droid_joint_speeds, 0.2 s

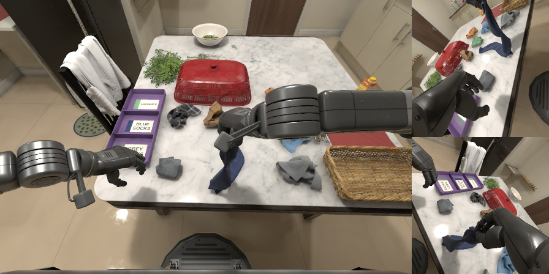R joints 87 41 -82 138 58 -82 69, 342 -62 255, -2 -1 -100, 88 47 -2, 0, tips 17 47 121, 24 59 126, 4 55 124, -12 52 122, -28 54 109. L joints 94 82 -118 140 55 -38 25, 302 218 145, 0 -1 -100, -71 70 0, 39, tips 15 -19 124, 21 -74 125, 4 -74 125, -13 -75 122, -28 -76 109. Torso joints 319. Base. Head 0 52. Camera 77 1 641, 60 0 -80, 0 -100 0

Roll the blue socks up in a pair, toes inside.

[-0.05, 0.03, -0.15, -0.05, -0.13, 0.15, -0.07, 1.00, 0.000, 0.000, 0.000, 0.000, 0.000, 0.000, 0.000, 0.000, 0.000, 0.000, 0.000, 0.000, 0.000, 0.000, 0.000, -0.01, 0.00, 0.00, 0.00, -0.01, 0.00, 0.01, 0.59, 0.000, 0.000, 0.000, 0.000, 0.000, 0.000, 0.000, 0.000, 0.000, 0.000, 0.000, 0.000, 0.000, 0.000, 0.000, 0.002, 0.000, 0.000, 0.00, 0.00, 0.00]
